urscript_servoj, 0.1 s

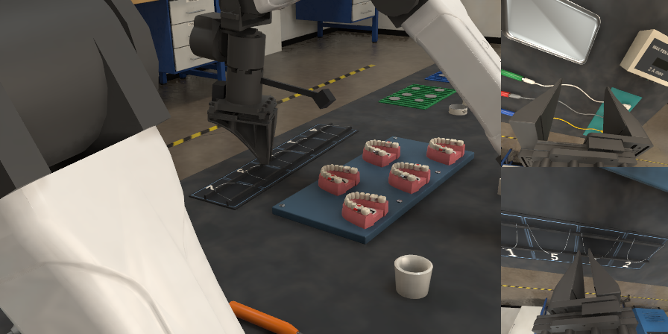R joints -7 42 67 65 87 -23, 489 -365 28, 11 3 -99, -27 96 0, 14. L joints 1 30 73 83 90 -1, 398 297 101, -9 0 -100, 2 100 0, 75. Camera 39 422 380, 48 -79 -38, -86 -50 -5
servoj([-0.1294, 0.7373, 1.1727, 1.1281, 1.5257, -0.3978]) # right
rq_move(207) # right
servoj([0.0102, 0.5155, 1.2713, 1.4403, 1.5691, -0.0124]) # left
rq_move(0) # left

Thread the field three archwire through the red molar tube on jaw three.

servoj([-0.1294, 0.7368, 1.1804, 1.1133, 1.5257, -0.3978]) # right
